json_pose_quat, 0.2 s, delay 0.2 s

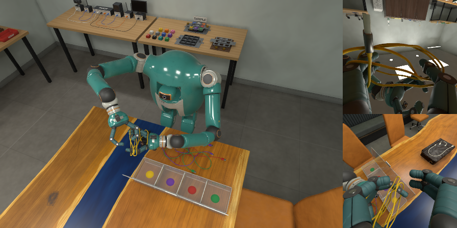R 635 23 1214, 50 61 -62, 78 -63 0, 36, tips 0 -27 129, 12 26 131, -12 26 131. L 578 -19 1131, 38 -92 7, 92 38 0, 87, tips 0 52 146, 12 -53 147, -12 -51 147. Base. Camera 1052 434 2017, -60 -28 -75, -38 93 -4
{"right": {"position": [0.635, 0.023, 1.214], "rotation": [0.189, -0.812, -0.386, -0.395], "gripper": 0.036, "thumb": [0.000, -0.027, 0.129], "index": [0.012, 0.026, 0.131], "middle": [-0.012, 0.026, 0.131]}, "left": {"position": [0.578, -0.019, 1.131], "rotation": [0.608, 0.380, 0.566, -0.407], "gripper": 0.087, "thumb": [0.000, 0.052, 0.146], "index": [0.012, -0.053, 0.147], "middle": [-0.012, -0.051, 0.147]}, "base": [0.000, 0.000, 0.000]}

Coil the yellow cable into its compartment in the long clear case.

{"right": {"position": [0.627, 0.012, 1.227], "rotation": [0.189, -0.811, -0.386, -0.396], "gripper": 0.027, "thumb": [0.000, -0.022, 0.129], "index": [0.012, 0.021, 0.131], "middle": [-0.012, 0.021, 0.131]}, "left": {"rotation": [0.608, 0.379, 0.567, -0.407], "thumb": [0.000, 0.053, 0.146], "middle": [-0.012, -0.051, 0.146]}}
